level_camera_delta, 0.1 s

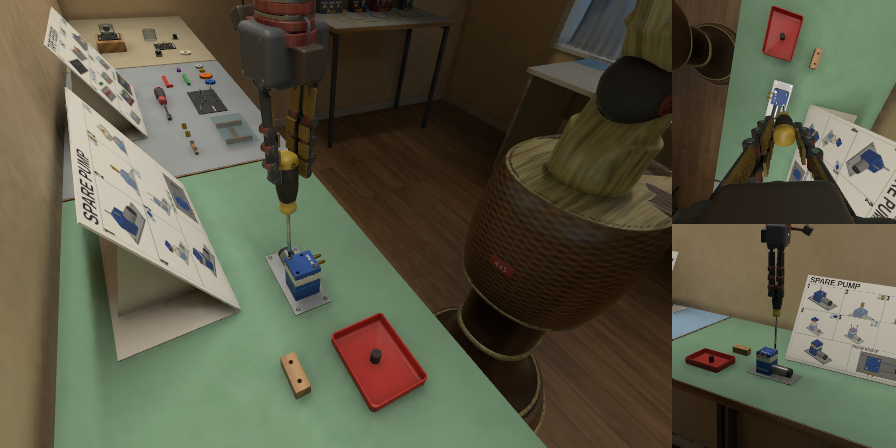R -52 268 428, -2 100 1, -68 0 -73, 31. Camera 533, 4 66 75, 100 -6 0

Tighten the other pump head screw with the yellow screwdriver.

R500499500500500500470
